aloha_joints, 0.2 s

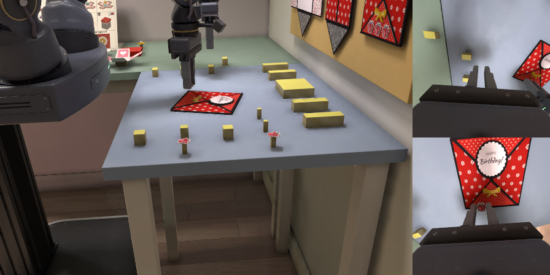R joints -54 59 -33 107 21 32 31, 395 -7 42, 0 0 -100, -31 -95 0, 23. L joints -14 38 -12 103 -19 43 19, 463 177 102, 0 0 -100, 0 -100 0, 14. Torso joints 534. Camera 399 -920 313, 3 90 -43, 100 -6 -4
[-0.249, 0.656, -0.209, 1.800, -0.327, 0.754, 0.328, 0.13, -0.936, 1.022, -0.583, 1.872, 0.370, 0.561, 0.533, 0.21, 0.534]

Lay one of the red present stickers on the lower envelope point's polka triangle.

[-0.249, 0.656, -0.208, 1.799, -0.327, 0.754, 0.328, 0.13, -0.913, 1.051, -0.564, 1.868, 0.379, 0.529, 0.524, 0.18, 0.534]
